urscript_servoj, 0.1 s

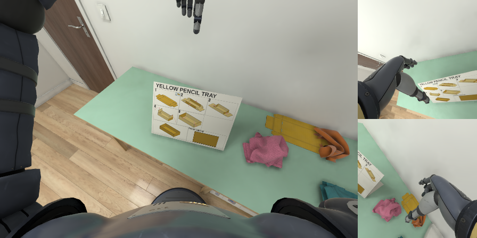R joints 37 117 -5 111 113 -77 18, 378 -438 536, 0 0 -100, 100 -3 0, 72, tips 15 -12 123, 15 106 124, 6 43 75, -10 40 67, -21 39 60. L joints 117 8 -77 79 -102 99 -111, 538 -42 546, 0 0 -100, -100 0 0, 96, tips 15 12 123, 21 -106 124, 4 -106 125, -13 -107 122, -28 -104 102. Torso joints 753. Base. Head 0 55. Camera 122 1 674, 57 0 -82, 0 -100 0
servoj([0.6377, 2.0437, -0.0844, 1.9301, 1.9745, -1.3362, 0.3203]) # right
rq_move(64) # right
set_thumb([0.015, -0.012, 0.123]) # right
set_index([0.015, 0.106, 0.124]) # right
set_middle([0.006, 0.043, 0.075]) # right
set_ring([-0.010, 0.040, 0.067]) # right
set_little([-0.021, 0.039, 0.060]) # right
servoj([2.0445, 0.1406, -1.3439, 1.3865, -1.7778, 1.7357, -1.9319]) # left
rq_move(0) # left
set_thumb([0.015, 0.012, 0.123]) # left
set_index([0.021, -0.106, 0.124]) # left
set_middle([0.004, -0.106, 0.125]) # left
set_ring([-0.013, -0.107, 0.122]) # left
set_little([-0.028, -0.104, 0.102]) # left
set_torso([0.753])
set_base([0.000, 0.000, 0.0000])
set_head([0.0003, 0.9598])

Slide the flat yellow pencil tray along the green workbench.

servoj([0.7528, 2.0316, -0.3122, 2.0430, 1.8633, -1.2270, 0.3965]) # right
set_ring([-0.010, 0.041, 0.066]) # right
servoj([2.0445, 0.1444, -1.3431, 1.3915, -1.7773, 1.7362, -1.9305]) # left
set_base([0.000, 0.000, -0.0001])
set_head([-0.0019, 0.9585])
